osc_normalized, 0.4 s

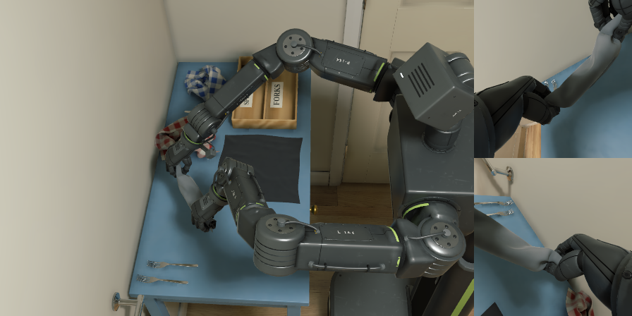R 670 -120 914, -4 -2 -100, 94 34 -5, 0, tips 14 38 102, 17 52 105, 3 49 104, -11 46 103, -23 48 91. L 579 26 914, -5 -2 -100, -94 -35 5, 0, tips 14 -38 101, 17 -51 105, 4 -49 104, -11 -45 102, -23 -47 92. Base. Camera 332 750 2154, 12 -60 -79, -99 -10 -8

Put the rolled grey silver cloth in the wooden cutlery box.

[0.000, 0.000, 0.000, 0.000, 0.000, 0.000, 1.00, 0.000, 0.000, 0.000, 0.000, 0.000, 0.000, 0.000, 0.000, 0.000, 0.000, 0.000, 0.000, 0.000, 0.000, 0.000, 0.000, 0.000, 0.000, 0.000, 0.000, 0.000, 1.00, 0.000, 0.000, 0.000, 0.000, 0.000, 0.000, 0.000, 0.000, 0.000, 0.000, 0.000, 0.000, 0.000, 0.000, 0.000, 0.010, -0.025, -0.033]
